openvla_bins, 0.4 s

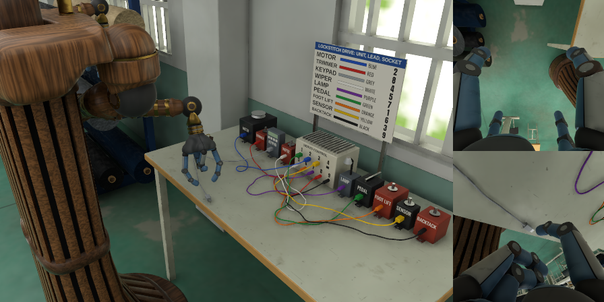R -83 110 1480, 18 98 7, 34 0 -94, 0, tips 0 32 126, 35 0 179, -1 -29 69, -35 0 179. L -573 -405 1880, 2 89 45, 99 4 -13, 195, tips 0 110 179, 110 0 179, 0 -110 179, -110 0 179. Base. Camera 1640, -2 -89 -45

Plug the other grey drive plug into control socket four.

128 133 130 128 128 128 0 128 128 128 128 128 128 128 128 128 128 128 128 128 128 128 128 128 128 255 128 128 128 128 128 128 128 128 128 128 128 128 128 128 128
